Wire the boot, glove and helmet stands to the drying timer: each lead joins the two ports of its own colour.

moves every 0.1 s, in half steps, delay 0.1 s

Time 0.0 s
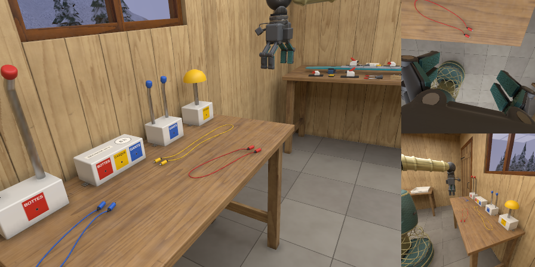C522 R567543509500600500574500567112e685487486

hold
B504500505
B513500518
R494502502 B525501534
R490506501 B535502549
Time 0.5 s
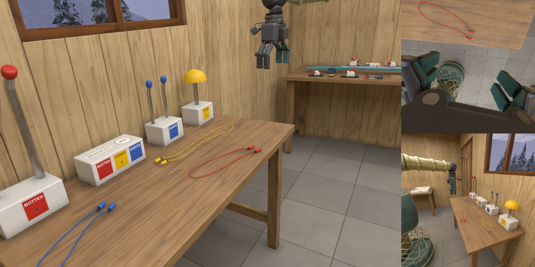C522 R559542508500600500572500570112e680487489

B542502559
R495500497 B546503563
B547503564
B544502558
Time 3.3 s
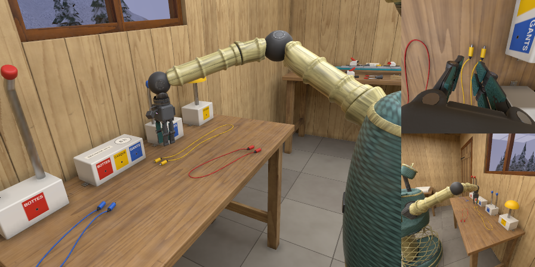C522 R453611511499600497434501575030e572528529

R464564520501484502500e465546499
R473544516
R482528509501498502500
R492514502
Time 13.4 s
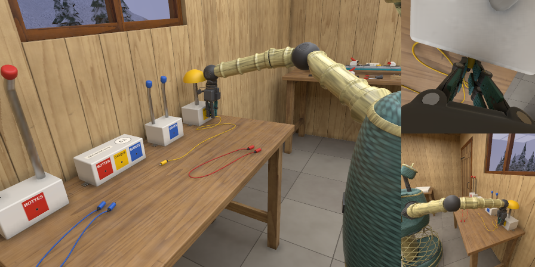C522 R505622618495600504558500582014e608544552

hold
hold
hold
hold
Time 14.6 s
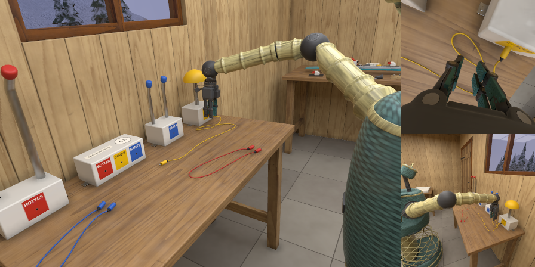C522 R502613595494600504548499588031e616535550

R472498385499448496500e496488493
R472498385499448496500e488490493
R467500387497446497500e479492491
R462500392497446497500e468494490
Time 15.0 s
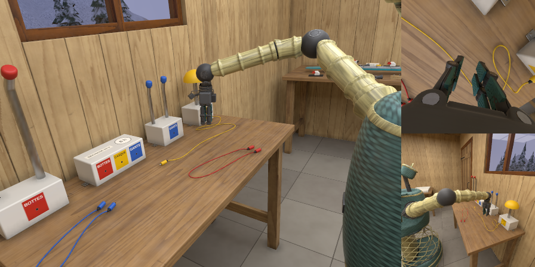C522 R495613567496600501506499600031e614531548

R454500394499448498500e457492487
R447500396499448498500e445492482
R440500402499448498500e434496479
R433500407499448498500e427500477
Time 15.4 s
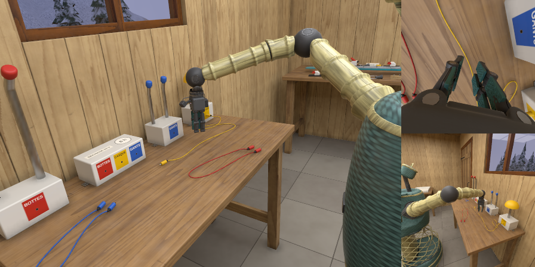C522 R485613547497600500471499596031e606529545

R427500410499448498500e422502472
R426502413501448498500e419504468
R424508413502454499500e418508465
R424518413500462500500e417512463
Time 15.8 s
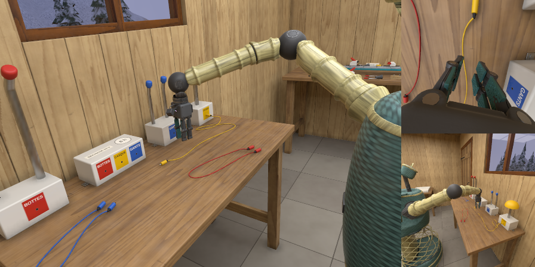C522 R467614525500600500433500575031e584530537

R433532423500476500500e424516465
R445542436500490500500e436518470
R461542455
R478534473
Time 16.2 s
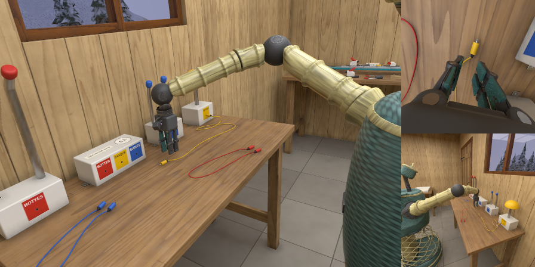C522 R454622511501600500425500566031e569534530

R490520488
R497506497
hold
hold
hold
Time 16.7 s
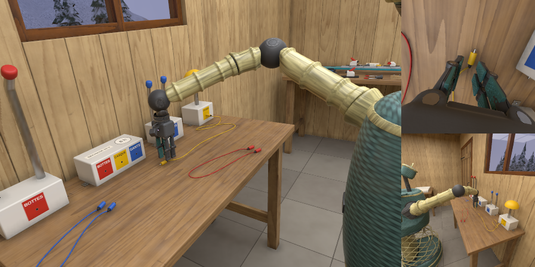C522 R453625509500600500425500566031e567534529

hold
hold
R502500499
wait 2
R500500500500500500495
R498502501500506500500
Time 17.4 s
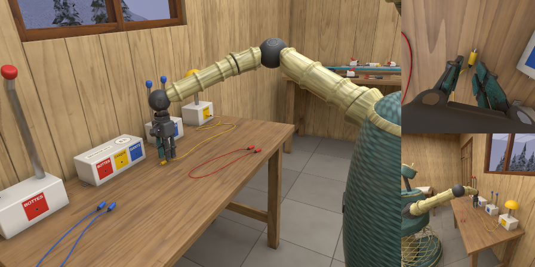C522 R453625510500600500425500567031e567534529

R497506497500514500500
R496508495500520500500
R496508495500522500500
R497508497500518500500
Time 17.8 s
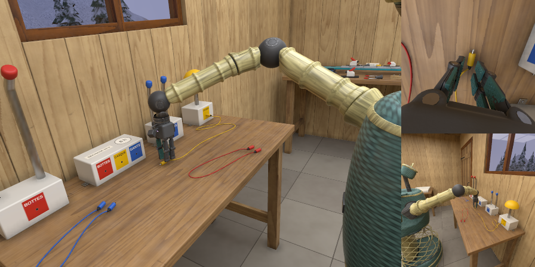C522 R452626509500600500435500576026e566534528

R498510499
R500510500e499510504
R500510500
R500512500
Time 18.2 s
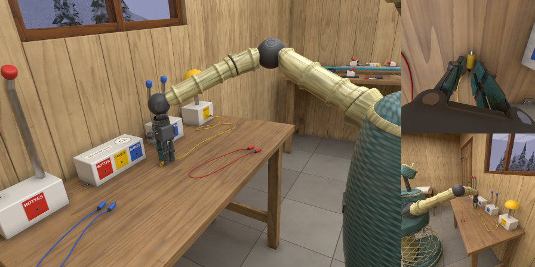C522 R452629509500600500438500578026e565535528

R499512498
R501510498
R502510499
R500500500
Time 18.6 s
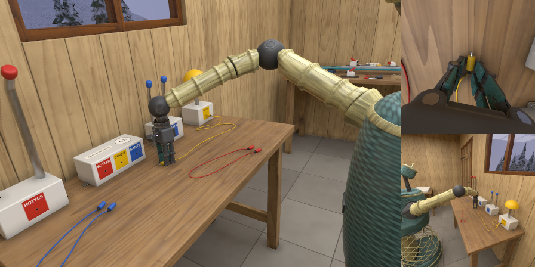C522 R452631509500600500438500578026e565536528

hold
hold
hold
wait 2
R500500500500500500475
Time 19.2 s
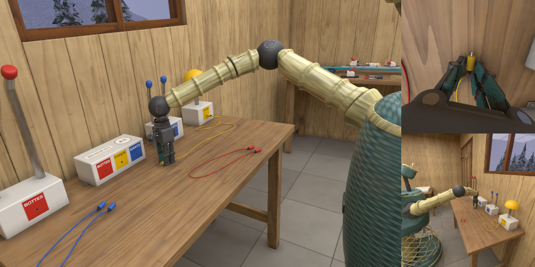C522 R452631509500600500438500578026e565536528

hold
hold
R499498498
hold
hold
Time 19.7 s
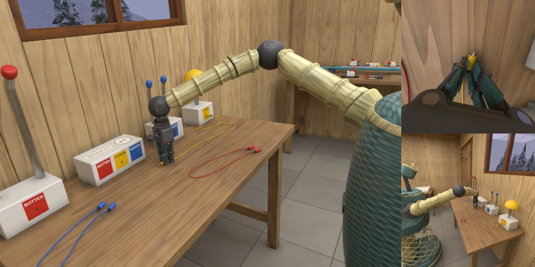C522 R452631509500600500438500578013e565536528

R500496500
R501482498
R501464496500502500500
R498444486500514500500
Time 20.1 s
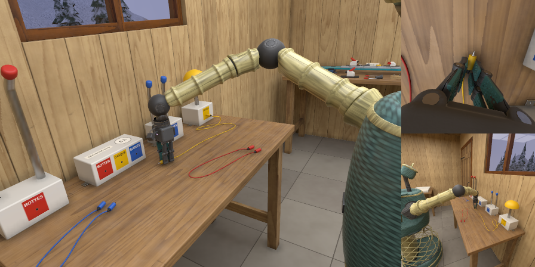C522 R452628509500600500438500579013e565535528

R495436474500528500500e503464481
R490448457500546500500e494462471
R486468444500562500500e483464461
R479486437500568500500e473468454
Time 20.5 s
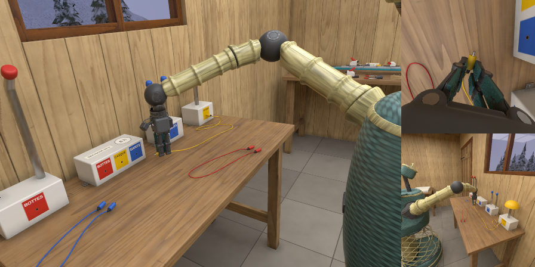C522 R451617501499600500462500592014e565527524

R471496440500570500500e463474448
R460504447500570500500e455482444
R452510455498568501500e451492443
R445516467499568502500e447502444
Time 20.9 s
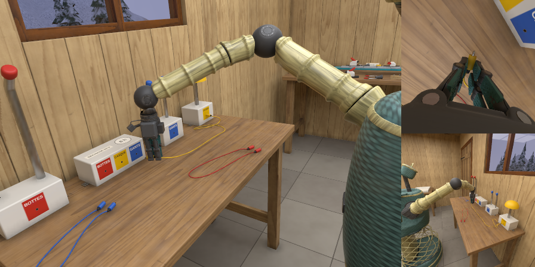C522 R443616489500600500514500599013e557522512

R438518480501566502500e446512446
R436516495501550502500e446526455
R436514509501532502500e453534465
R453510517501516502500e466532480
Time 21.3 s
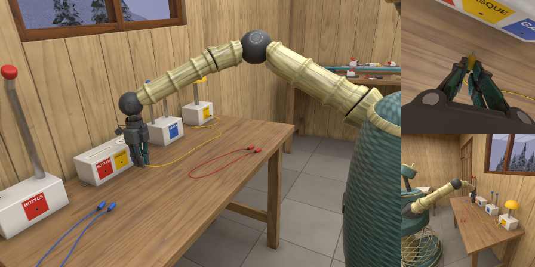C522 R430620486499600500554500584013e545525501

R469504517
R486502508
hold
hold
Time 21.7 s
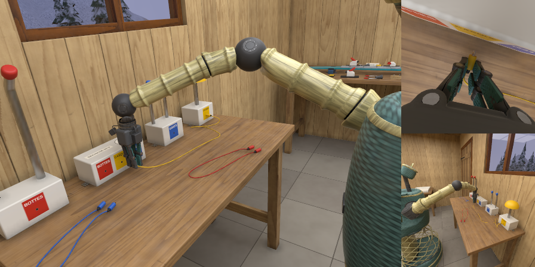C522 R424621489498600501557501582013e540530498

R502498499
hold
hold
R490500501
R478500502
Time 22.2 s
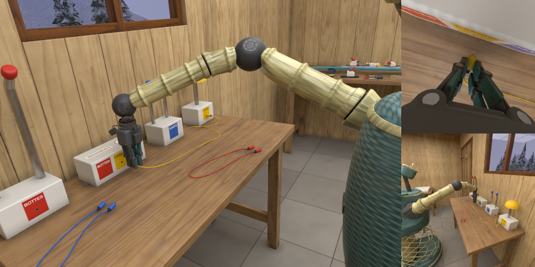C522 R423621489498600501557500582013e540530498

R474500503
R478500504
R485500506
R489504507
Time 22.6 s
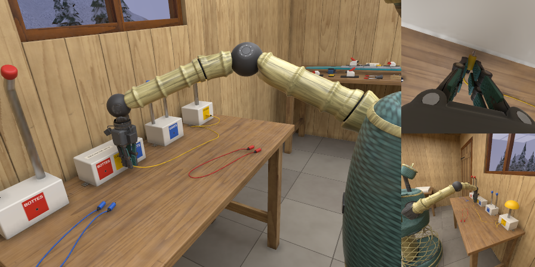C522 R418621490498600500557500582013e536534495

R488504510
R484500511
R482498511
R479500514
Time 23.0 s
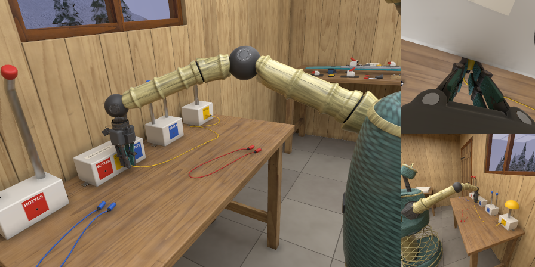C522 R416621491499600500557500582013e534536494

hold
R488500510
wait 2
R497500503
R502500499
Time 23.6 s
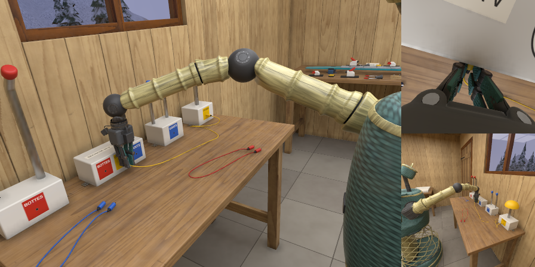C522 R415621492500600500557500582013e532538493

R504500499
hold
hold
R500498500
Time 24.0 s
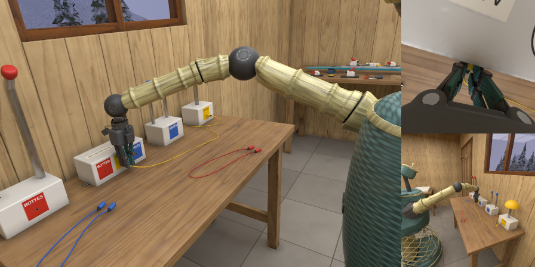C522 R415622492498600501557501582013e534537494

hold
hold
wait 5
R500500500500500500517
hold
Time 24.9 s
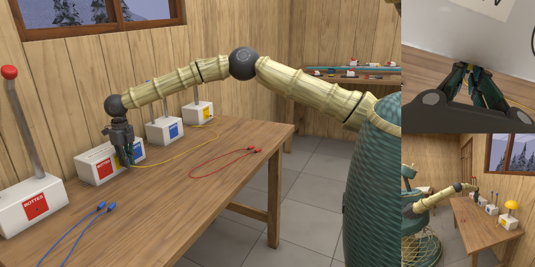C522 R415622492498600500557501582013e534537493

hold
hold
R501496498
R508484490
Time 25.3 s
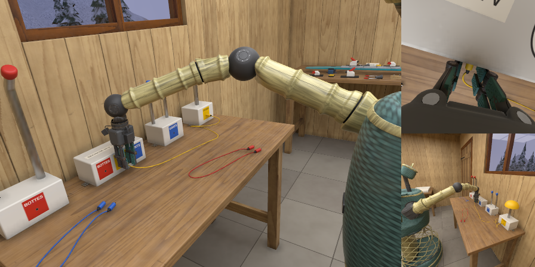C522 R415622492498600500557501582030e533537494

R513470478
R515462456500502500500
R515466436500506500500
R514478417499524498500
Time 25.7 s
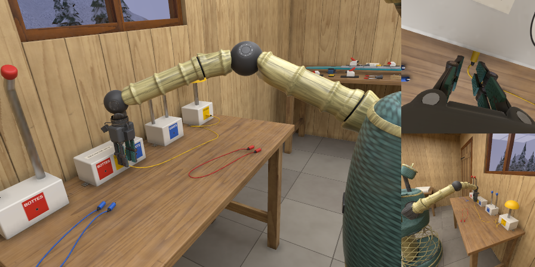C522 R418616487498600500558501582030e536531492

R514490409499544498500e498464455
R510496410499556498500e494470450
R506498415499562498500e490474442
R496500418499564498500e485480438
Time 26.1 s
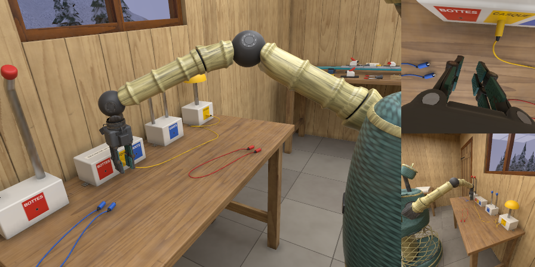C522 R420613468499600501579500562030e536523482

R488500418500564500500e479488433
R473502424498564501500
R462504430498562501500
R453516436498562501500
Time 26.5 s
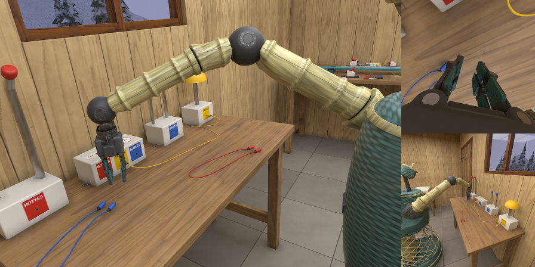C522 R417613450500600501599500517030e531521468

R451530443500558500500
R456540454500542500500
R467544463498524501500
R479536475498512501500
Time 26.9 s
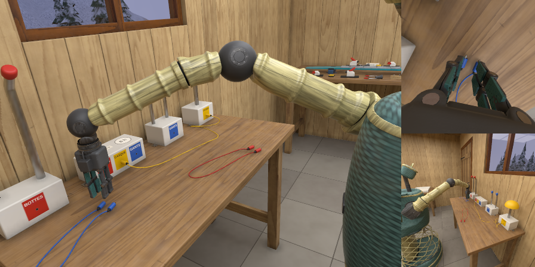C522 R407619438501600501597499476030e522530452

R488526487501504502500
R494512493
hold
R501498502
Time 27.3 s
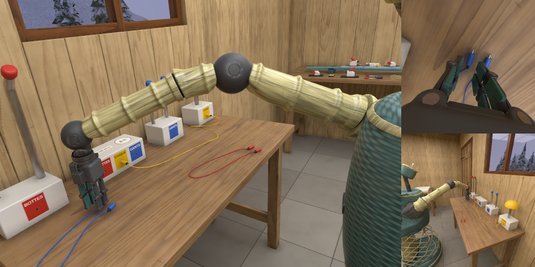C522 R404625434501600500596499471030e519536449

hold
hold
R500500500500500500496
R500502500500506500500e500504506
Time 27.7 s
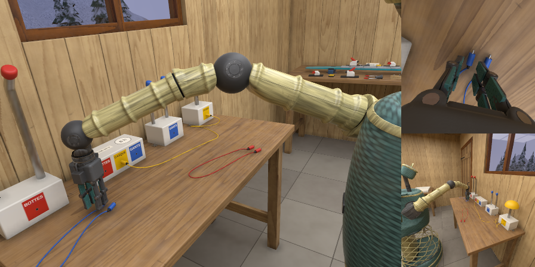C522 R404625434500600500596500471030e519536449

R498504501500514500500
R497506503500520500500
R497506503500522500500
R499508502500516500500
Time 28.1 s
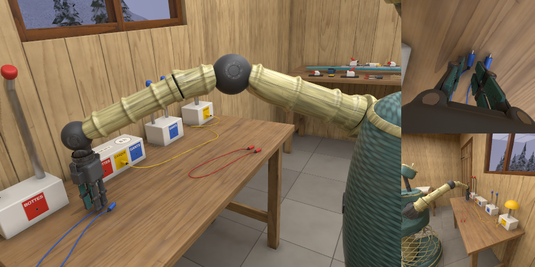C522 R403626434500600500592500460026e518537449

R500510500
R502512499500502500500
R502510499
R500510500
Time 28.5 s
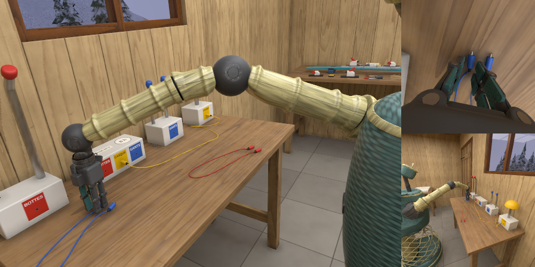C522 R403628435500600500589500455026e518538449

R500510500
R500512500
R500512500
R500510500
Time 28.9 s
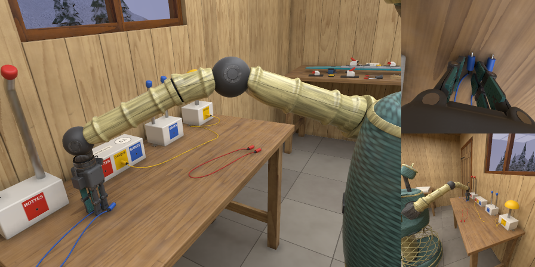C522 R403631435500600500589500455026e517539449

R500500500
hold
hold
hold
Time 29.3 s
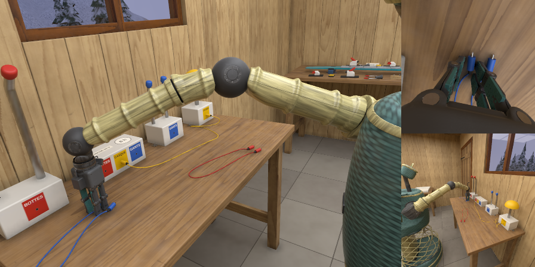C522 R403631435500600500589500455027e517539448

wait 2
R500500500500500500490
R500500500500500500490
R499498498500500500474
hold
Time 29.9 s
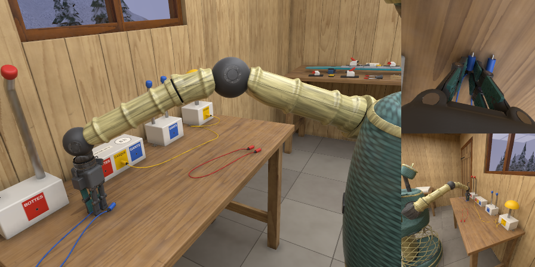C522 R403631435500600500589500455014e517539448

hold
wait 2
R502500499
hold
hold
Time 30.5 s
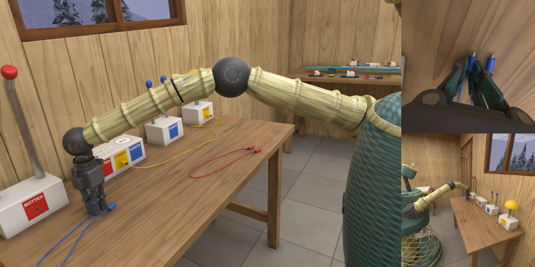C522 R403631434500600500589500455013e517539448

hold
R501482504
R507464509
R522448527500498500500
R538444548500494500500
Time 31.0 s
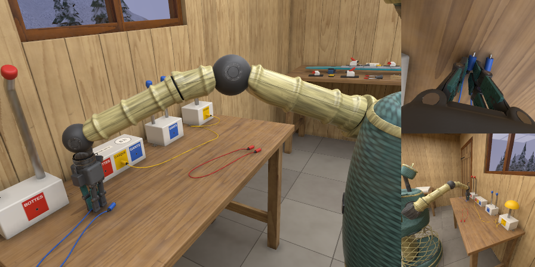C522 R404627435500600500589500455013e518536449

R553452571500486500500e546432560
R564466582500478500500e552436575
R570480589499470498500e555442580
R573490590499464498500e556454582
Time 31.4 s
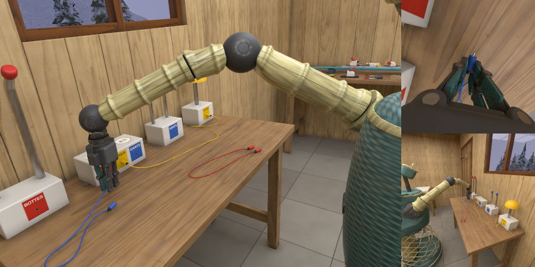C522 R415617449499600500594501465013e528521461

R571496590499462498500e556462582
R571496590501460498500e558470582
R569496591502460499500e558476582
R568498589500460500500e560482581
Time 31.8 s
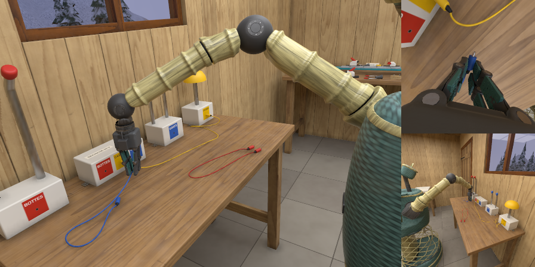C522 R430615469500600500600500493013e541512479

R567496592499462498500e559486579
R565500592501462498500e561494579
R565500592502460499500e563498578
R563500593502460499500e564502576
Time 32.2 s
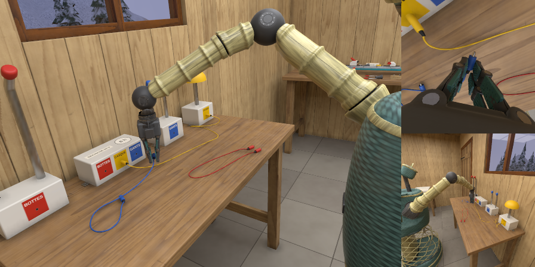C522 R445615489500600500597500523013e555509497

R562500595500460500500e564508574
R560504596500462500500e563512572
R560504596502462499500e565516569
R560502598502460499500e564520565
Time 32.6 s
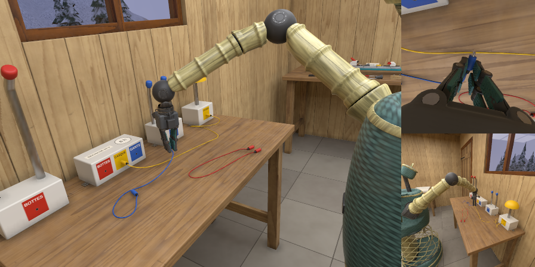C522 R461616513499600500584501555013e574511518

R558504598502462499500e563524562
R552506600500464500500e558526559
R539510603500470500500e545532550
R525512605502476499500e528538542
